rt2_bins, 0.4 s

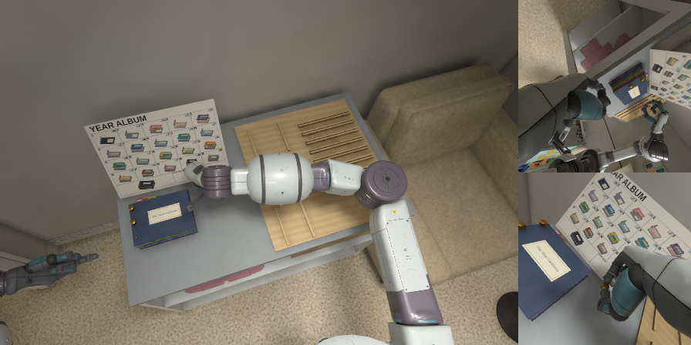R 810 183 92, 0 0 -100, 93 36 0, 4, tips 24 40 133, 27 74 135, 9 55 83. L 654 570 174, 1 -98 18, 0 18 98, 0, tips 44 -96 117, 40 -136 150, 8 -50 80. Base. Camera 341 113 1080, 42 -12 -90, -29 -96 0

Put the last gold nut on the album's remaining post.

0 101 198 132 128 128 162 255 128 128 128 128 128 128 128 128 128 128 128 128 128 128 128 255 128 128 128 128 128 128 128 128 128 128 128 128
